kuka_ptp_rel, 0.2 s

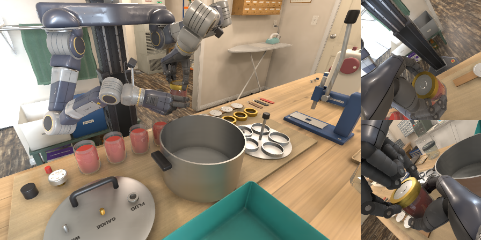R joints 41 29 -69 111 62 -51 49, 422 78 162, -23 91 -35, 97 25 0, 57, tips 17 10 125, 24 81 125, 7 83 125, -10 43 56, -22 41 51. L joints 15 109 -97 64 141 -114 -121, 423 75 222, -1 1 -100, 100 6 -1, 57, tips 12 -11 124, 24 -84 125, 6 -83 125, -10 -43 56, -22 -42 51. Torso joints 588. Base. Camera 966 -279 450, -72 48 -50, 55 83 0

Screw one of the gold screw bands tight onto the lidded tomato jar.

R: PTP_REL {A1 1.22, A2 0.28, A3 0.39, A4 0.23, A5 1.54, A6 -0.97, A7 -0.92}
R: GRIP(61.9)
R: SET_thumb({thumb_x 0.5, thumb_y -3.1, thumb_z 0.3})
R: SET_index({index_x 0.1, index_y 2.8, index_z 0.1})
R: SET_middle({middle_x 0.0, middle_y 2.4, middle_z 0.3})
L: PTP_REL {A1 0.13, A2 0.01, A3 0.11, A4 0.22, A5 0.11, A6 0.22, A7 0.32}
L: GRIP(41.4)
L: SET_thumb({thumb_x -0.3, thumb_y 0.9, thumb_z -0.1})
L: SET_index({index_x -0.1, index_y -1.0, index_z 0.1})
